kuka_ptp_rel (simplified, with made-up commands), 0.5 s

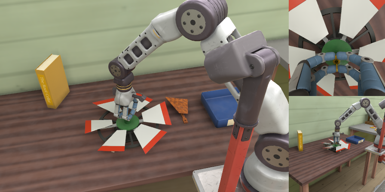R joints -45 36 101 0 42 -99, 702 399 97, 1 0 -100, -81 58 -1, 0, tips 18 -10 130, 18 6 130, -18 8 130, -18 -8 131. Torso joints 372. Base. Camera -147 470 884, 77 -13 -63, -20 -98 -4

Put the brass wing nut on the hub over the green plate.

PTP_REL {A1 0.02, A2 0.32, A3 0.54, A4 0.00, A5 -0.85, A6 -0.02}
